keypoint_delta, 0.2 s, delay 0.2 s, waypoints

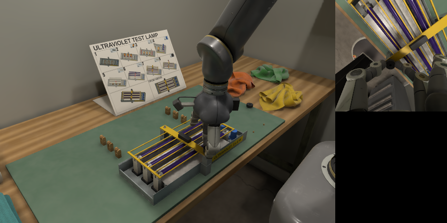R 119 453 589, 0 100 2, -2 -2 100, 20, tips 0 -25 175, 30 114 166, 0 19 177, -30 117 163. Base. Camera 565, 1 50 86, 100 -1 0

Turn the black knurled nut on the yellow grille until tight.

R498500501487500517521500479t500513495i500495504m500481492r500487509 B500500500
